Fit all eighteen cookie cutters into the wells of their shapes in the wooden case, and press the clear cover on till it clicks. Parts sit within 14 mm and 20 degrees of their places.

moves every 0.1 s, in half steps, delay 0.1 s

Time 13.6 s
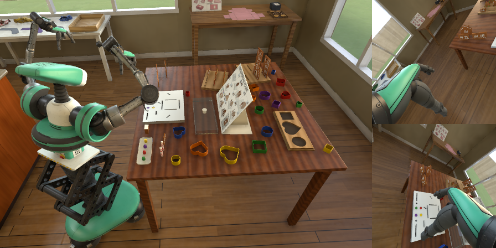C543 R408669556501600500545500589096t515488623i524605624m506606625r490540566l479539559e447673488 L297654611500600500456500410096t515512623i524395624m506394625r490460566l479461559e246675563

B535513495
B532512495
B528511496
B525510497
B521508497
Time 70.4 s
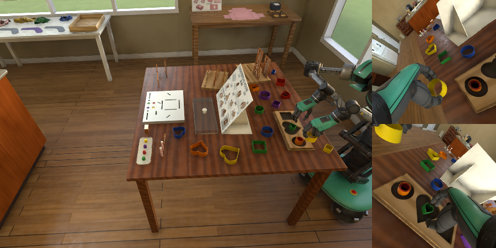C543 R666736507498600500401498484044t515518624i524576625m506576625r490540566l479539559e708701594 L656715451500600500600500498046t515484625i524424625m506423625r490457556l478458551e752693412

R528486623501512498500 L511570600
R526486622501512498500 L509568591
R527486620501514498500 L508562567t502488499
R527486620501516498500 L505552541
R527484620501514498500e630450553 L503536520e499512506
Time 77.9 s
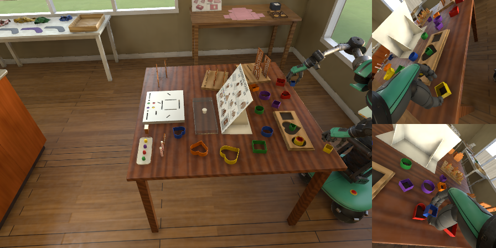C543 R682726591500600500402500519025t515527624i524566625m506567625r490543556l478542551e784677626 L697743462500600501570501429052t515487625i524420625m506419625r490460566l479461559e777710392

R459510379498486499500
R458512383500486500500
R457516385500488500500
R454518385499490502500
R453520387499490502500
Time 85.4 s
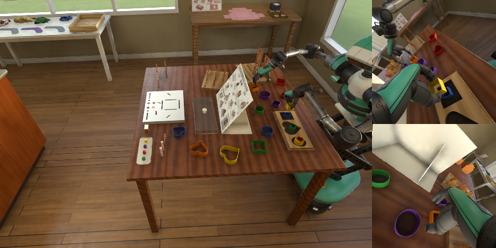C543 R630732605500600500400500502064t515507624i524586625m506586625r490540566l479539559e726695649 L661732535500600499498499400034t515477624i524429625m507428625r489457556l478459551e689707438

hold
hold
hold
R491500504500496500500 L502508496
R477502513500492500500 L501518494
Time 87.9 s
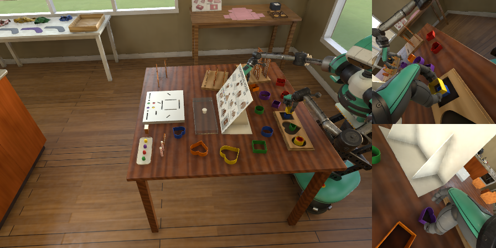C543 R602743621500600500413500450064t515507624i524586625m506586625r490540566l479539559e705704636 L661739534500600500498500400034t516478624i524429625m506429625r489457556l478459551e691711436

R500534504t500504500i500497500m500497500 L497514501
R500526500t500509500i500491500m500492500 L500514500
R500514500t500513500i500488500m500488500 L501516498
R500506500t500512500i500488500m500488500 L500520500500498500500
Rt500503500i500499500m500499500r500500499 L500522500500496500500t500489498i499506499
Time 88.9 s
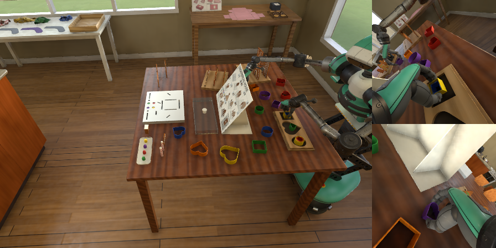C543 R602752623500600500413500451044t515518624i524577625m506577625r490540564l479539557e705707635 L660749534503600501500501400034t516478624i523429625m506429625r489457556l478459551e693716436

Rt500510499r500500497l500500498 L500504500t500501500i500499500m500499500
Rr500500497l500500498 Lt500501500i500498500
Lt500502500i500498500m500498500
Rr500501497l500501498 Lt500502500i500497500m500497500
Lt500503500m500497500
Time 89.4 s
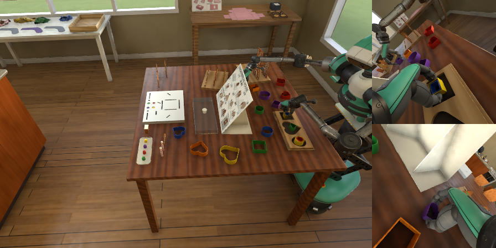C543 R602752623500600500413500451043t515518624i524576626m506576625r490540559l479540553e705707635 L660750534503600501500501400037t515480624i524427625m506428625r489457556l478459551e693716436

Li500498500r500501502l500500502
Rr500501499l500501499 Lm500498500r501504503l501503503
R502502501 Li500499500r500501505l501502505
Li500499500r500501503l500501503
Rr499501499 Lr500499505l500500502
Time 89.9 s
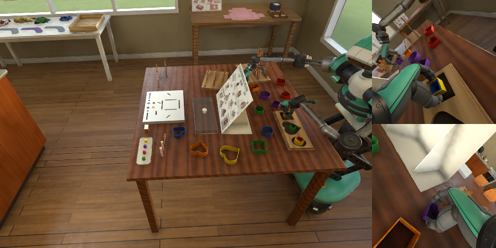C543 R602752623500600500413500451043t515518624i524576626m506576625r490541557l478541551e705707635 L660750534503600501500501400043t515483624i524425625m506424625r490460559l478461554e693716436

Ll500500502
hold
Lr500500502l501500502
R500498500 L500492500l501500502
R500492500 L500478500
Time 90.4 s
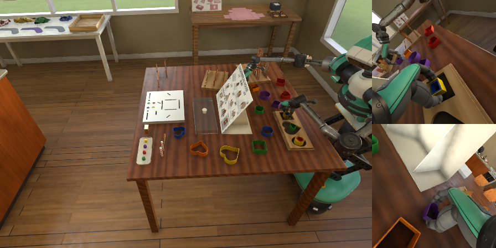C543 R602752623500600500413500451043t515518624i524576626m506576625r490542556l478541551e705707635 L660750534503600501500501400044t515483624i524424625m506423625r490459564l478461558e693716436

R500478500 L500468500r500501501
R500460500e498480504 L496462503500498500500l500500501
R505450494 L485464508500494500500t500506500i500494500m500495500r500501501
R516446483500498500500 L467470516500492500500t500511500i500489500m500489500
R531450467498496499500 L446478526500486500500t500514500i500486500m500486500
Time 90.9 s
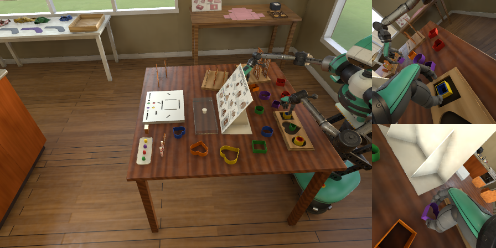C543 R603743622500600500413500451043t515518624i524576626m506576625r490542556l478541551e705704636 L657742535503600501503501400049t515485625i524421625m506421625r490460566l479461559e691713437

R548456446498496499500 L428482534499478502500e472476544
R565466428500494500500 L415484541498470504500e472472553
R575476413500494500500 L403488546498464504500e473474565
R581484407499494497500 L403492546498466504500e476476571
R583492406497492496500 L412498542498470504500e482480569
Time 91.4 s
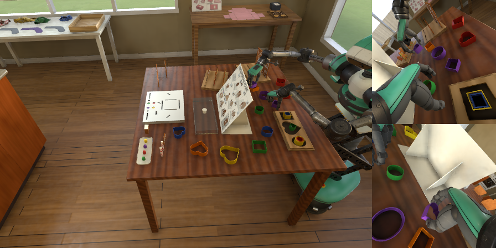C543 R616734606499600501415499448043t515518624i524576626m506576625r490542556l478541551e715700643 L638738544502600500525500403073t515497625i524409625m506409625r490460566l479461560e684707451

R578494412 L428506534500476504500e489484560
R568496423498496499500 L446514526500484504500
R554496440499496497500 L466518514501492503500
R537498459499496497500 L484522505501496503500
R519498476 L495520502
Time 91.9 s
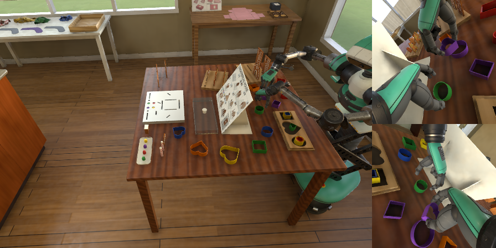C543 R635733584500600500417500444043t515518624i524576626m506576625r490542556l478541551e722698647 L620740553501600500542499409074t515498624i524409625m506409625r490460566l479461560e682703467

R507498490 L499514502
L500506500
hold
hold
hold
L496512495
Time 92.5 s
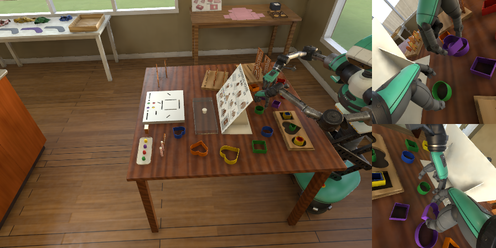C543 R637733581500600500418500443043t515518624i524576626m506576625r490542556l478541551e722698647 L620743553500600500543500410074t515498624i524409625m506409625r490460566l479461560e682705467

L493526492
L497536494
L499538497t500497500i500503500m500503500
L500530500t500492500i500509500m500508500
L500516500t500488500i500512500m500512500
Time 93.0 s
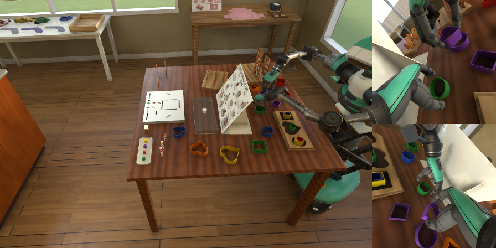C543 R637733581501600500418500443043t515518624i524576626m506576625r490542556l478541551e722698647 L619750552500600500543500410073t515497624i524410625m506409625r490460566l479461560e683708467

L500506500t500489500i500512500m500512500
L502502501t500496500i500505500m500505500
Lt500498500i500501500m501500500
Lt500493500i500501500m500501500r500500498l500500499
Lt501488499i499504500m500504499r500500497l501500497
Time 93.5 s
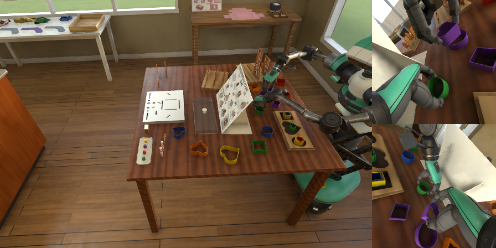C543 R637733581500600500418500443043t515518624i524576626m506576625r490542556l478541551e722698647 L619753552500600500543500410057t515491625i524419625m506419626r490460566l479461560e683709467

Lt501487499
Li499507500m500506499r500500497l501499497
L500494500t501488499i500507499m500507499r500500497l501500497
L500484500
L500468500r500500497l500500498
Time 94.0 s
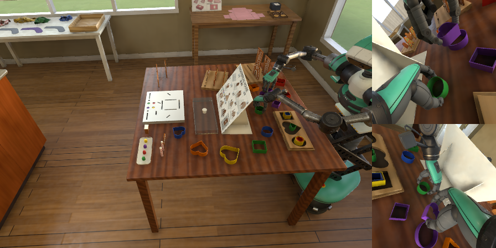C543 R637733581501600500418500443043t515518624i524576626m506576625r490542556l478541551e722698647 L619752552500600500543500410055t515489624i524419626m506419625r490460561l479461555e683709467

R501498498 L502456496500498500500
R505498487 L508450481m500506499r500499497l500500498
R510500469 L516450465500496500500e499480454
R518500444500498500500 L528458438500494500500l500499498e506486424
R525498423500494500500 L539464412501490498500r499499499
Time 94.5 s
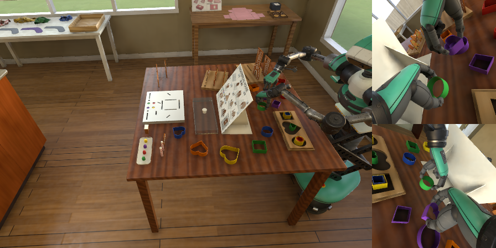C543 R638733578500600500418500443043t515518624i524576626m506576625r490542556l478541551e721699646 L620741548500600500545500411055t516489624i524419625m506419625r491460558l479461553e682705462

R531498403502494501500e453512473 L547472394499488497500
R535500390502492501500 L551480385499486497500
R536500384500490500500 L555486382499484497500r500499499l500499499
R537500382500490500500 L555492382499484497500
R537500382500492500500t501511498i500494499m500496500r500501500 L553496381498484499500e576494398
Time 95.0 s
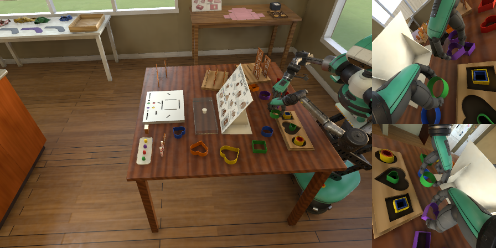C543 R647733548500600500422500437043t515518624i524576626m506576625r490542556l478541551e707704638 L634734517499600500557501418055t516489624i524419625m506419625r490458557l478459551e692705432

R536500384500492500500 L554496379499484497500e587488403
R538502384500490500500 L554496379501484498500e596484412
R537506386500492500500e443508416 L552496383499486497500e602480422
R532510400499494502500e453506421 L548496396499490497500e595476439
R525512418499494502500 L539496412498492499500
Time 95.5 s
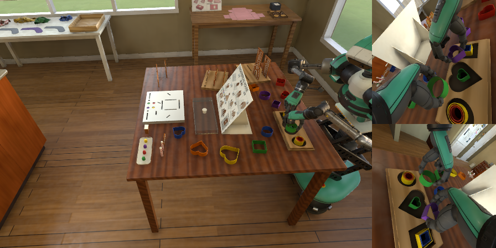C543 R656734516500600501427500431043t515518624i524576626m506577626r490543556l478541551e689708616 L649733485500600500568500427055t516489624i524419625m506419625r490458556l478459551e716702407

R517520446 L530498434
R509522471 L518498457501498498500
R506520489 L508498480501498498500
R501512498
R500506500
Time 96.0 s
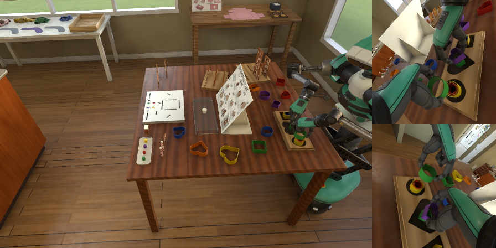C543 R659739506500600501429500430043t515518624i524576626m506577626r490543556l478541551e684711605 L654732472500600500571500429055t516489624i524419625m506419625r490458556l478459551e732697399

R499504502
hold
hold
hold
R500506500499502502500
R498512499497502505500
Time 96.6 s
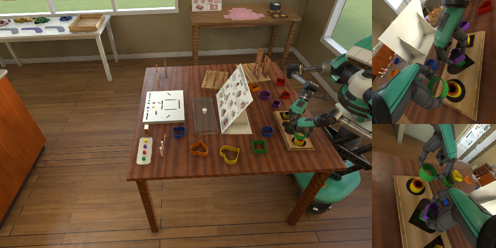C543 R659740506499600500429500430043t515518624i524576626m506577626r490543556l478541551e684711606 L654732472500600500571500429055t516489624i524419625m506419625r490458556l478459551e732697399

R498512499 L500500500
R500510500
R500512500
R500516500502502501500
R502520501
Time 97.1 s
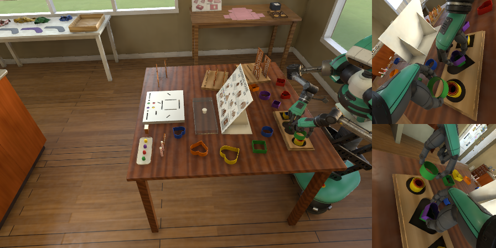C543 R659743506497600499428497430043t515518624i524576626m506577626r490543556l478541551e685713606 L654733472500600500571500429055t516489624i524419625m506419625r490458556l478459551e732697399

R502522501500502500500t502511499i499494499m500495499
R502520501
R502518501500502500500
R502514501
R500508500t501508499i499495499m500496499
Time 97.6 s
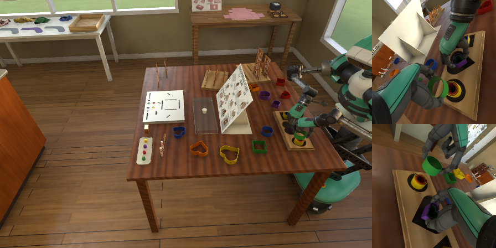C543 R659749506497600500427498432043t516518625i524576626m506576626r490543556l478541551e686716607 L654733472500600500571500429055t516489624i524419625m506419625r490458556l478459551e732697399

R500504500t500503500i500498500m500499500
R500504500t500499500i500501500m500501500
Rt500499500i500501500m500502500
Rt500498500i500502500m500502500
Rt500498500i500503500m500503500
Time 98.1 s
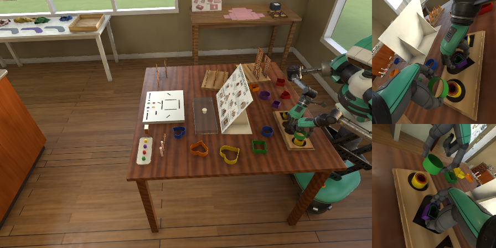C543 R659750506497600500427498432046t516517625i524577626m506578626r490543556l478541551e686716606 L654733472500600500571500429055t516489624i524420625m506419625r490458556l478459551e732697399

Rt500496500i500504500m500504500
Ri500503500m500503500r500499501l500499501
Ri500501500m500501500r500498504l500499504 L502500501
R500486500r500499503l500499503 L511504506
R502472501r500499507l501499506 L520510513500502500500
R503458504l501499504e493476501 L525520517
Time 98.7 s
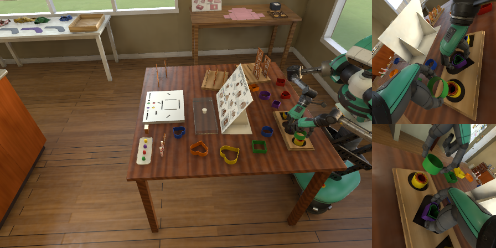C543 R659749506497600500427498432054t515513625i524581626m506581626r490541559l478540554e686716606 L655733473500600500571500429055t516489624i524420625m506419625r490458556l478459551e733697399

R500450509500498500500t500497500i500503500m500503500l501499504e493472505 L523528517500502500500
R496452525500496500500t500496500i500504500m500504500r500500502e501476523 L514524507
R496460547500496500500r500500502e512480542 L505516503500502500500
R492468575501494498500l500500501 L500508500
R489478598499490497500 L500504500t502488499i499506500r500499499
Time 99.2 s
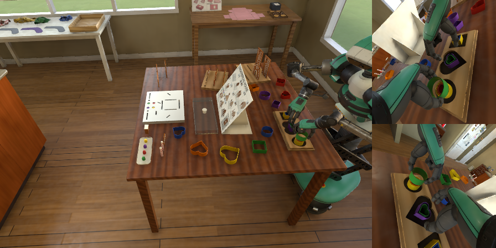C543 R658738511497600500428497430061t515509625i524584626m506585626r490541565l479539559e686710611 L660739475500600500569500428055t516489624i524420625m506419625r490458556l478459551e735697398

R487488611499488497500
R488498618501486498500
R487504620501486498500
R485508619501488498500e591470577 L500500500
R486512612501490498500e585466562
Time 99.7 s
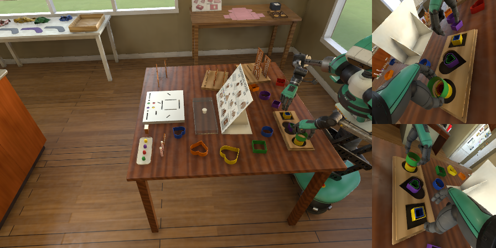C543 R656735541498600499437498423062t515509625i524585626m506585626r490541566l478539560e705706636 L660739475500600500569500428055t517489625i524419626m506419625r490457556l478459551e735698398

R488516604501490498500
R490522583
R493522557501496498500
R496522529 Lt499488499
R499522511
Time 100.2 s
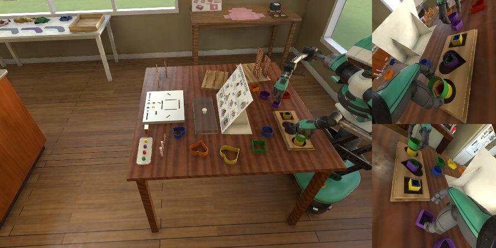C543 R653740566500600500443500418062t515509625i524585626m506585626r490541566l478539560e723699647 L659739475500600500569500428055t517489625i524419626m506419625r490457556l478459551e735698398

R499516502500500500500
R500508500
hold
hold
R496512507 L501506503
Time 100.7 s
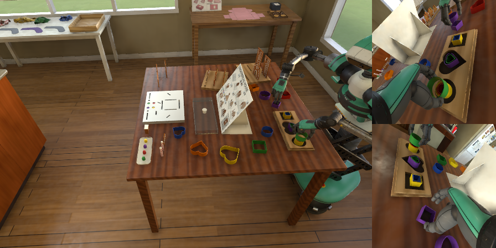C543 R653743568500600500443500418062t515509625i524585626m506585626r490541566l478539560e724699648 L659739475500600500569500428055t516489624i524419626m506419625r490457556l478459551e735698398

R493526512500502500500 L500514504
R494538511 L500514504
R498542504t500502500i500498500m500497500 L500512500
R500530500t500508500i500492500m500491500 L500512500
R502516501t500511500i500489500m500487500 L501516498
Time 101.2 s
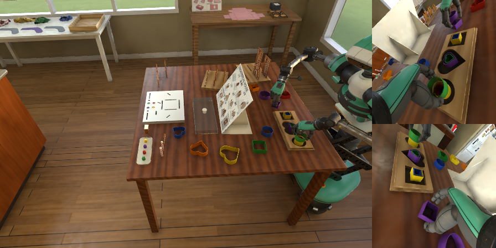C543 R652751570500600500443500418061t515509625i524585626m506585626r490541566l478539560e725701648 L659742476500600500569500428055t516489624i524419626m506419625r490457556l478459551e734698398

R500506500t499511500i500488500m500488500 L500520500
R500502500t500509500i500494500m500494500 L502524501
Rt500501500i500499500m500498499 L502522501
Rt500506498i499498499m500497498r500500499l500500499 L501516498
Rt501511498i499496499m500494498r500500497l501500497 L500512500
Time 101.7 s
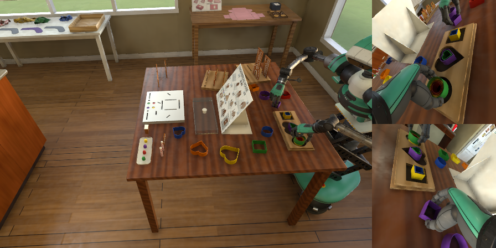C543 R652753569500600500443500418044t515516625i524575626m506574626r490541566l478539560e725701648 L660747476500600500569500428055t516489624i524419626m506419625r490457556l478459551e735700398

Rt501512498i499495499 L500508500t500491500i499505500m500505499
Rt501513498i499494499m500493498r500500497 L500504500t500497500i500502500m500502500
Rr500500497l501501497 L500502500t500501500i500499500m500499500
Lt500501500i500498500m500498500
Ri500494499r500500497 Lt500501500i500498500m500498500
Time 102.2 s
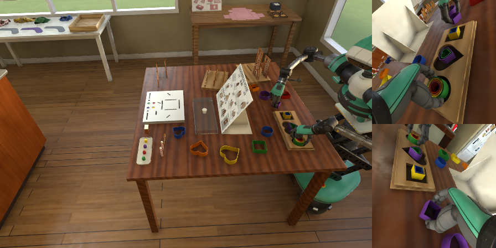C543 R652753570500600500443500418043t516517624i523574625m507574625r490540562l479539556e725701648 L659750476500600500569500428056t516490625i524419626m506419626r490457556l478459551e735700398

Rt500512498r500500497l500500498 Lt500502500i500497500m500497500
Lt500504500i500496500m500496500
Rr500501497l500500498 Lt500503500i500496500m500496500r500500501
L500498500t500501500r500501502l500501501
R500492500 L500486500r500502506l501502505
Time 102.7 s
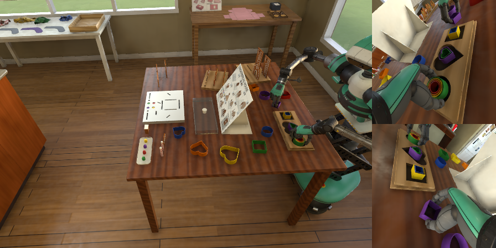C543 R652753570500600500443500418043t515517624i524574625m507574625r490541558l479540553e725701648 L660750476500600500569500428065t516494625i524414626m506413626r490457556l478459551e735700398

R500484500r500501499l500501499 L500472500r500501504l500501504
R502472501 L500458500500498500500r500501506l501501506
R503462499500502500500 L496452503t499503500i500496500m500497500r500501505
R503456495500508500500r499501499l500501499 L481452510500496500500t499508500i500491500m500491500r500501505l501501504
R502454488500516500500 L464458522500494500500r500500502l500500502
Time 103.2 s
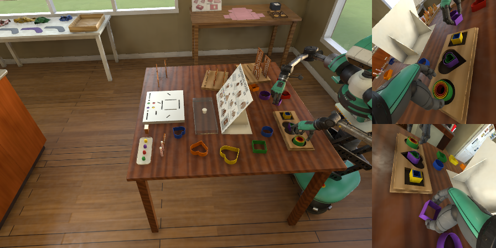C543 R652746569500600500441500419043t515517624i524574625m507574625r490542557l478541551e725700648 L659741476500600500570500429069t515495625i524411626m506411626r490460564l479461558e734699398

R505450473501528498500 L441468535500492500500r500500501e429512528
R508450459501538498500 L420480544500490500500e412514542
R513456446501544498500 L407492553500486500500
R515464438501550498500 L400504558500484500500
R515472433500552500500 L402514557499484502500
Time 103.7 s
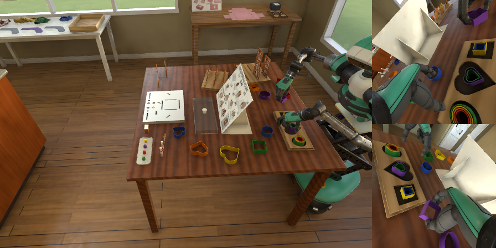C543 R654734559501600500418501442043t515517624i524574625m507574625r490543556l478542551e719700645 L639735488501600501577500436082t515502625i524404626m506404626r490460566l479461559e714702408

R516480431500552500500e413514438 L410518552499486502500
R517488430501552498500 L429522540499490502500
R516498431502548501500 L452524527
R515514442502538501500 L475526514
R512530456500530500500 L491526504501498503500
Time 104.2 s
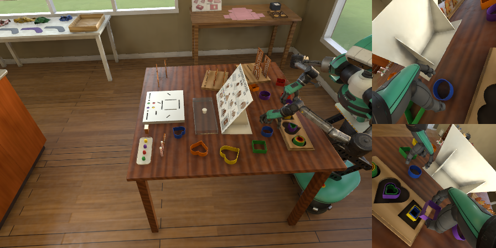C543 R658731541500600500401500486043t515517624i524574625m507574625r490543556l478542551e696704628 L620740499501600500582499443082t515502625i524404626m506404626r490460566l479461559e697706425

R507536474500522500500 L500518500
R504536488501514498500 L500508500
R502528496 L500502500
R502516501t502512498
R502508501
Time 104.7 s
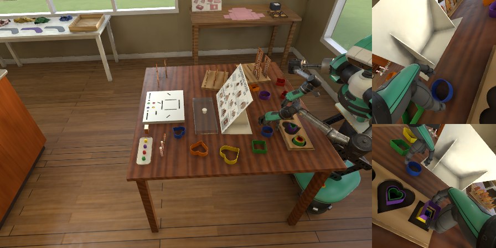C543 R659739536500600500400500501043t515517624i524574625m507574625r490543556l478542551e690710619 L619744499500600500582500443082t515502625i524404626m506404626r490460566l479461559e697708426

R500504500
hold
hold
hold
R502506501498496504500 L499512497
R501514503498494504500 L498524495
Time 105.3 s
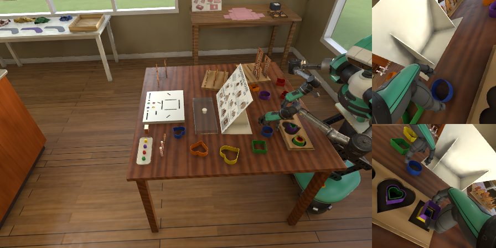C543 R659740536500600500400500500043t516516624i524574625m507574625r490543556l478542551e691710619 L619744499500600500582500443082t515502625i524404626m506404626r490460566l479461559e697708426

R499514502499496502500 L500532496e504506497
R500512500499498502500t500512498 L498534499t500498500i500501500m500502500
R500514500 L500526500t500493500i500507500m500508500
R500516500 L502514501t500489500i500511500m500512500
R500518500500502500500e502502501 L502506501t500489500i500510500m500512500
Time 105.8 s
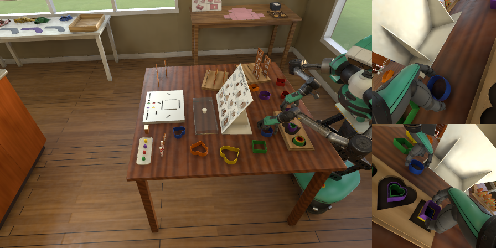C543 R659744536498600499400498497043t516516624i524574625m507574625r490543556l478542551e693712621 L619752498500600500582500443078t515499625i524406626m506406626r490460566l479461559e698710425

R502522501e502502501 Lt500491500i500509500m500505500
R500522500500502500500 Lt501499500i500499500m500500499
R500518500500502500500 Lt501494500i499500500m500502499r500500499l500500499
R501512498 Lt501490500i499503500m500505499r500500497l501500497
R501508498t500509499i500496499m499495499 Lt501489500
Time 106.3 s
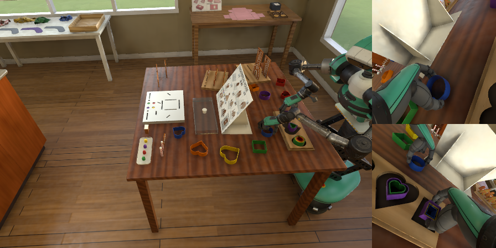C543 R659749536498600500400498499043t516516624i524574625m507574625r490543556l478542551e693713621 L619752499500600500582500443066t515494625i524413626m506413625r490460566l479461559e698711425

R500504500t500503500i500499500m500498500 Lt500489500i500506500m500507500r500500497
R502502501t500499500i500501500m500501500 L500500500r500500497l500500498
Rt500499500i500501500 Li500506500l500500498
Rt500498500i500502500m500502500 Lt500489500r500500497l500500498
Rt500498500i500502500m500502500 Lr500500497l501499498
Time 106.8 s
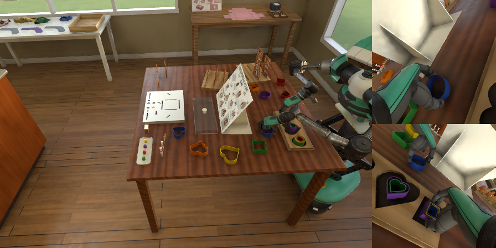C543 R659751536498600500400498499046t516515624i524576625m507575625r490543556l478542551e694714621 L619752498500600500582500443064t515493625i524414626m506414625r490460561l479461555e698711425

R500500500t500496500i500504500m500504500
Rt500498500m500504500r500499501l500499501 Lm500506499r500499498l500499498
R500496500t499500500r501497503
R500486500r500498506l501498505 L500494500
R500472500r500499504l501499504 L500486500r499499499l500499499
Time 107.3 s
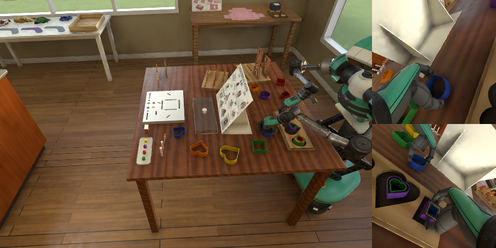C543 R659751536498600500400498499053t516512624i524580625m507580625r490541557l478541551e694714621 L619752499500600500582500443064t515493625i524414626m506414625r491459558l479459552e698711425

R498460504r500500503l501499506 L500470500
R497452510t500498500i499503500m500503500r500500502 L503456499
R490454528500498500500t500492500i499509500m500508500r500500502l500499504 L512448495r500499499
R479460548500494500500t500491500i500509500m500509500r500500502l500500502 L524446488
R470470575500492500500r500500502e551466567 L544450476500498500500
